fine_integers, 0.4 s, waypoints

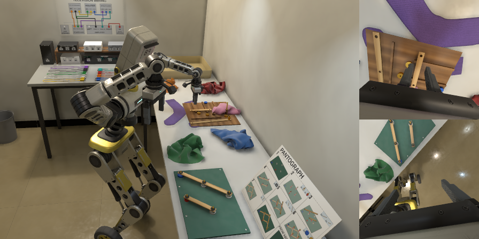R 331 -269 421, 0 0 -100, 0 -100 0, 110. L 226 536 92, 0 0 -100, -54 84 -1, 30. Base. Camera 798 -1170 999, -32 80 -51, 92 39 5
33137,-26907,42148,-31413,-5,3,11000,22614,53565,9195,-8884,30103,-84,2980,0,0,0

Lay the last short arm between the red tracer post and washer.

33157,-26910,42145,-31416,-4,4,11000,22435,53711,2706,-8845,30181,52,2980,1,0,4
